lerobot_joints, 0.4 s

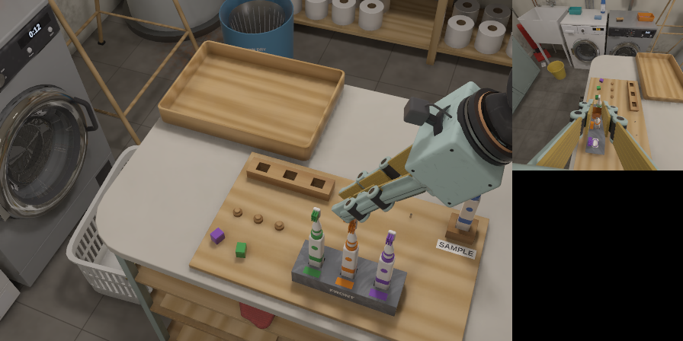R joints -23 20 128 70 -11 132, 743 235 1140, 60 6 -80, -1 -100 -8, 21. Torso joints 159. Camera 629 723 1839, 30 -55 -78, -91 -40 -8
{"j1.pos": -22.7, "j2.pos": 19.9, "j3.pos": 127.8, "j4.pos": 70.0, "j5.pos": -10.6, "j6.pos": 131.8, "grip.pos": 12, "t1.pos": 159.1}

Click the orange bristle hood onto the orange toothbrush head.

{"j1.pos": -22.8, "j2.pos": 20.2, "j3.pos": 128.1, "j4.pos": 67.2, "j5.pos": -10.9, "j6.pos": 134.7, "grip.pos": 6, "t1.pos": 159.1}
